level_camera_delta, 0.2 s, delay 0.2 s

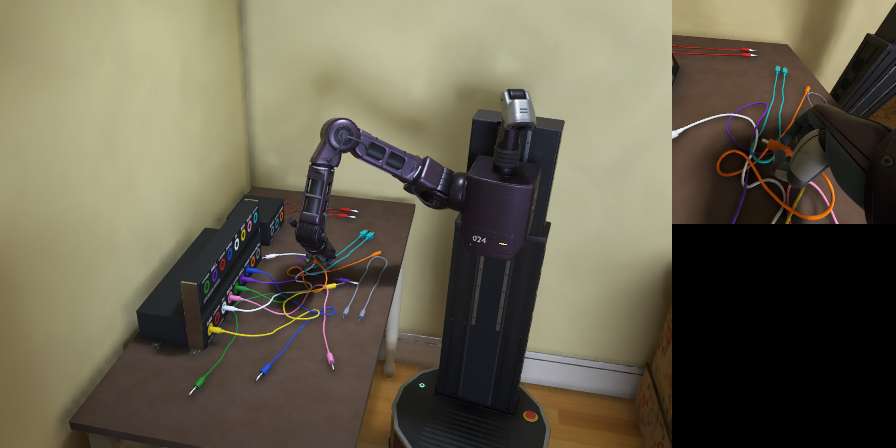R -51 989 1570, -35 89 29, 78 12 61, 2, tips 15 27 91, 16 46 92, 5 37 54, -9 36 48, -18 34 44. Base. Camera 1054, 1 48 88, 100 -1 0

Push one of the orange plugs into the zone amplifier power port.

R455502508497463504498t500505498i501495498m500500501r500500500l501500500 B500500500
